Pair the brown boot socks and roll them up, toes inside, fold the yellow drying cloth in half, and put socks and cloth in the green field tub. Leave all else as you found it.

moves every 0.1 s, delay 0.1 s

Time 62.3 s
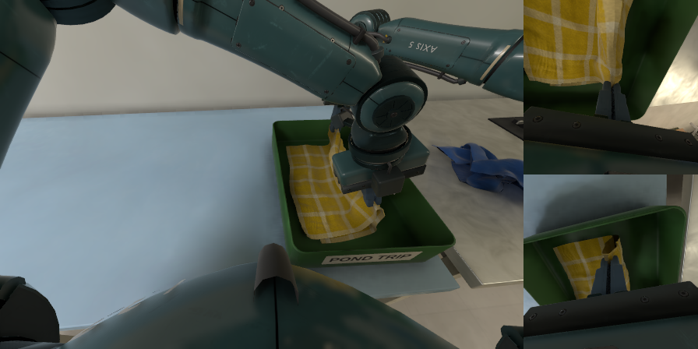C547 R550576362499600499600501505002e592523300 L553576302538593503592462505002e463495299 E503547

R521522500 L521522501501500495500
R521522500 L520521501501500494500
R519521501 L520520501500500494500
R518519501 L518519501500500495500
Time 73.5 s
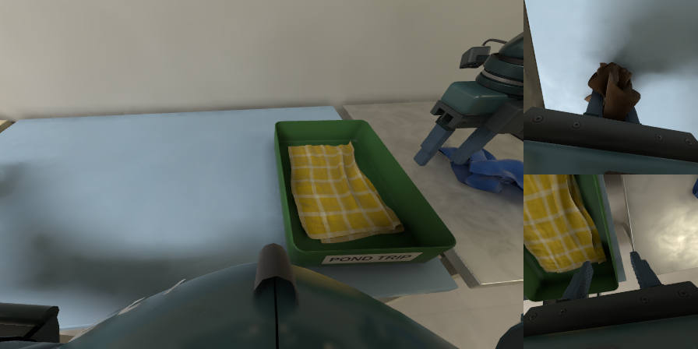C547 R578557315500600500600500506059e627521261 L309593299499600500600501503018e365537248 E503547

L500506499500500499491
L501502499499500499491
L501497499
L502487500
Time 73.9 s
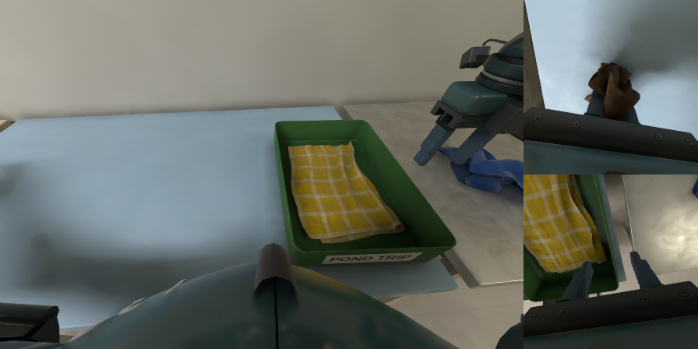C547 R578557314500600500600500506059e627521261 L309593299500600500600500503017e365537248 E503547

L504474500
L511464501
L519460502
L525459504
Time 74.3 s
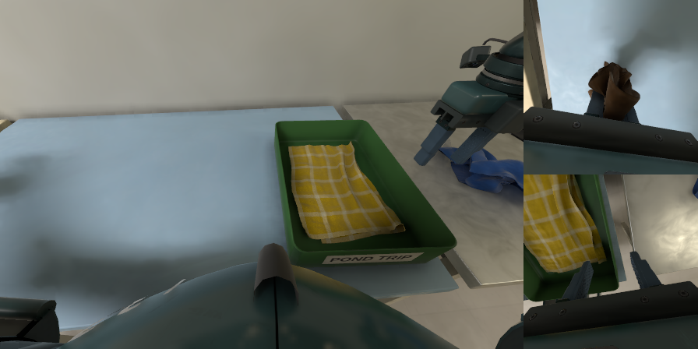C547 R578557314500600500600500506059e627521261 L312582299500600500600500503017e365536246 E503547

L528460504
L524468503
L517478502
L509489501
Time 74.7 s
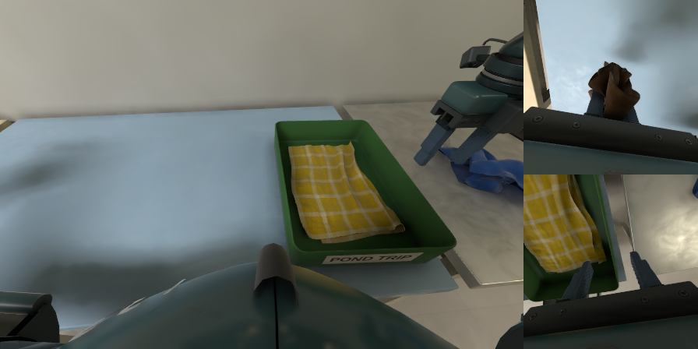C547 R578557314500600500600500506059e627521261 L323566301499600500600501503017e364536243 E503547

hold
hold
hold
hold
L509500501500500499500
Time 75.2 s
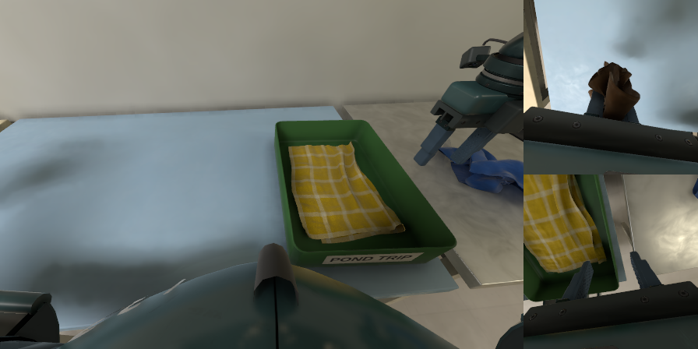C547 R578557314500600500600500506059e627521261 L324565301500600499600500503017e364536243 E503547

L520500502
L536500504500500498500
L549499506500500497500
L558499507500500496500
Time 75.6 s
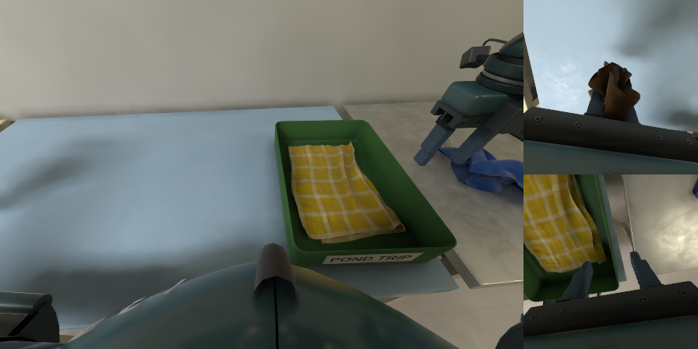C547 R578557314500600500600500506059e627521261 L338565303501600500600499503017e364537238 E503547

L563499507500500496500
L564499507500500496500
L565499508500500496500
L564499508500500496500
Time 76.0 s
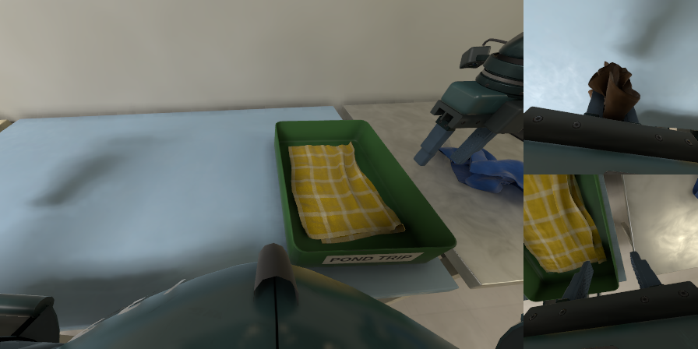C547 R578557314500600500600500506059e627521261 L364564306505600500600495503017e364538236 E503547

L564499508500500496500
L565499508500500496500
L565499508500500496500
L565498508500500496500
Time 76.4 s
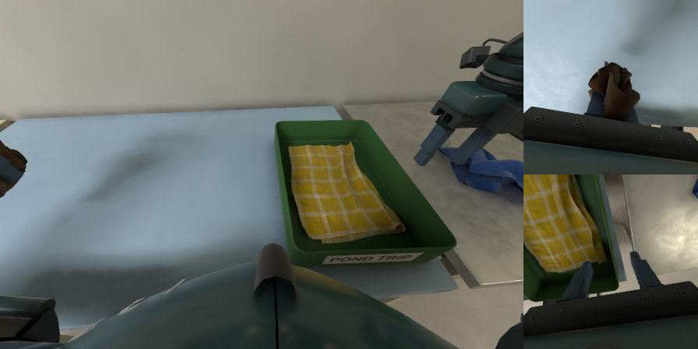C547 R578557314500600500600500506059e627521261 L387564309508600500600492503017e364537239 E503547

L564498508500500496500
L564499509500500496500
L565499509500500496500e509489537
L565499509e511484540
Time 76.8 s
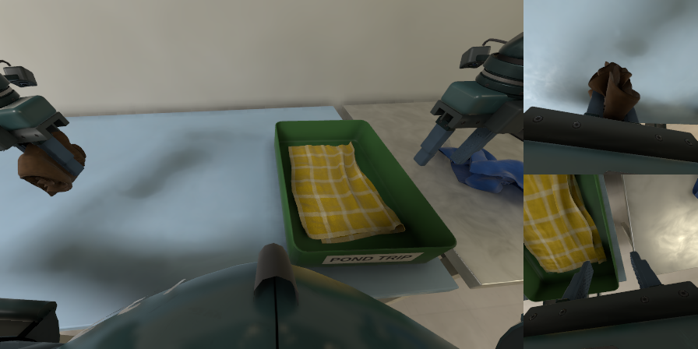C547 R578557314500600500600500506059e627521261 L414564312512599500599488503017e366534252 E503547

L564497509501500497500e515486543
L564498508501500496500e520487545
L564499508500500496500e524488546
L564499509500500496500e529486546
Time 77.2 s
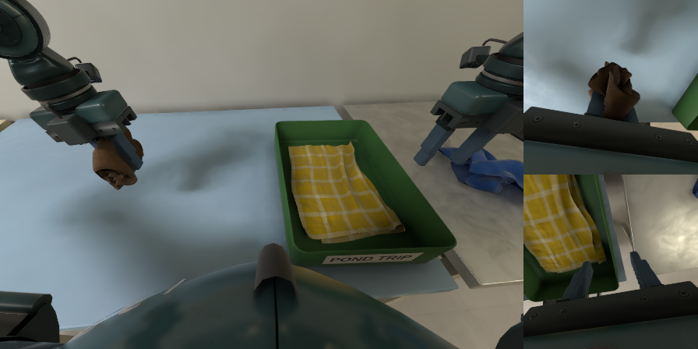C547 R578557314500600500600500506059e627521261 L444563316515599500599485503017e375527275 E503547

L565499509500500496500
L565498509501500496500
L564498509501499496500
L564498509501499496500
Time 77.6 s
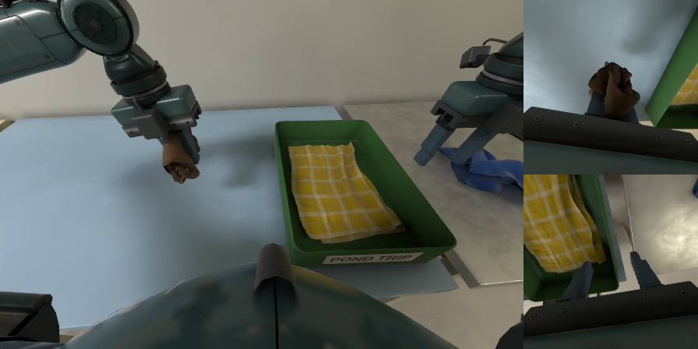C547 R578557314500600500600500506059e627521261 L468563318518598500598482503017e386523290 E503547

L565498509501500496500e548490533
L565499509501500496500e551490529
L564499509501500496500e552493525
L562501508501500496500e552497521
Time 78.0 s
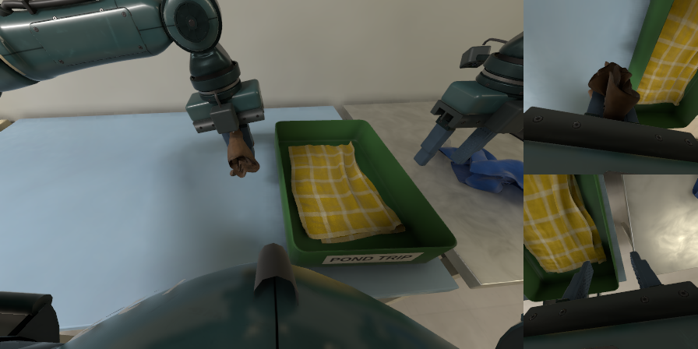C547 R578557314500600500600500506059e627521261 L498563322522598500597478503017e412518307 E503547

L559504508500500496500e550500516
L555509507500500496500
L551513507501500496500
L546516506
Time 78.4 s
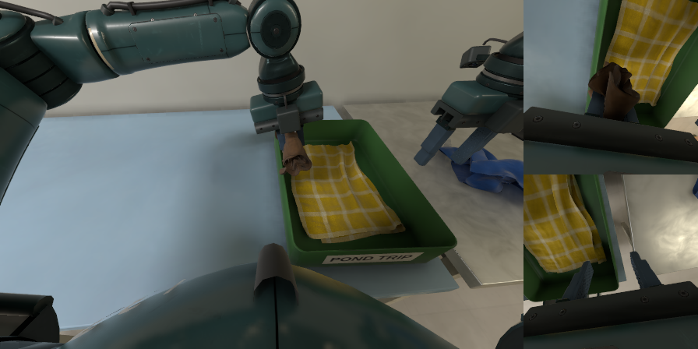C547 R578557314500600500600500506059e627521261 L521566324526597500597474503017e432519313 E503547

L542520505501500497500
L535525504501500496500
L529529503501500496500
L523529503501500495500e515515502
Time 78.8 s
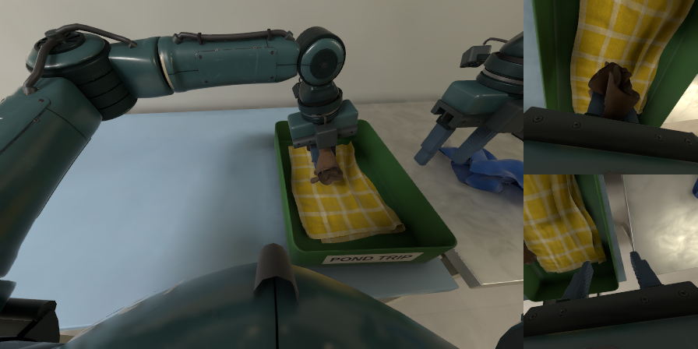C547 R578557314500600500600500506059e627521261 L536576326529596500596471503017e445525315 E503547

L519528502500500495500
L516524502500500494500
L513521501500500494500
L509514500
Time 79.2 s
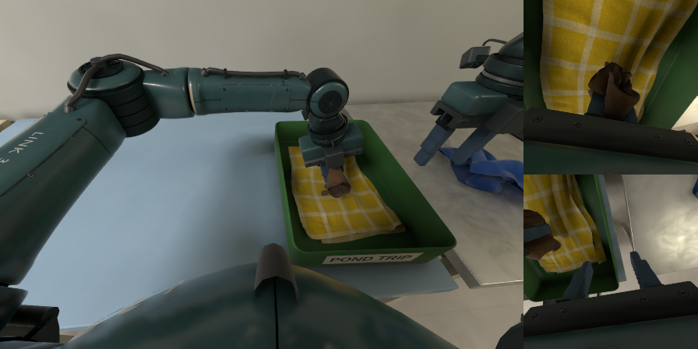C547 R578557314500600500600500506059e627521261 L543586326534594500594466503017e449530315 E503547

L505508500500500497500
hold
hold
hold
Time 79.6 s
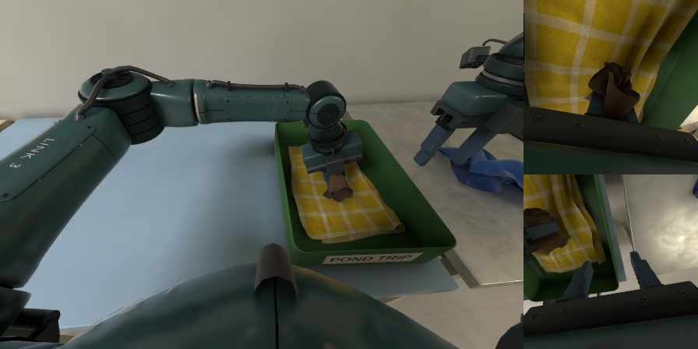C547 R578557314500600500600500506059e627521261 L544589326537593500593463503017e449534315 E503547

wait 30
L500500500501500499540
L500499500500500500540
L499498500500500500540
L498496500500500500540
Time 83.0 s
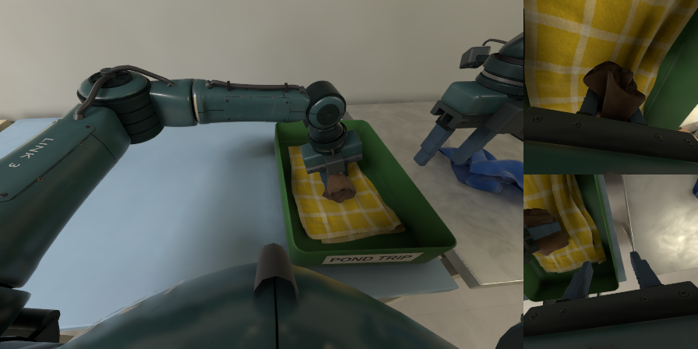C547 R578557314500600500600500506059e627521261 L544589326537593501593463503035e449533315 E503547

L497496500500500499540
L497496500500500500540
L497496500500500500533
L498494500
